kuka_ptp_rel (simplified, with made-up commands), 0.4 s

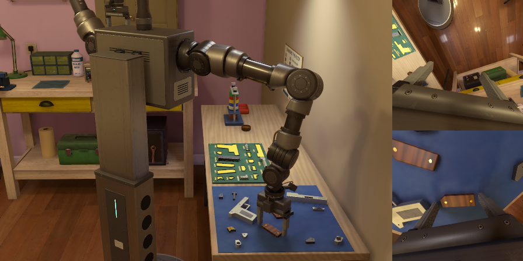R joints 17 87 -125 102 19 -14 -81, -7 -589 14, 0 0 -100, -21 -98 0, 93. L joints -4 139 22 117 -74 49 135, 366 429 578, 0 0 -100, 0 100 0, 110. Torso joints 867. Base. Camera -1204 -1049 863, 78 51 -36, 54 -84 0

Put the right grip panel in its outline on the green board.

R: PTP_REL {A1 -0.13, A2 -0.39, A3 0.02, A4 -0.53, A5 0.08, A6 0.13, A7 0.26}
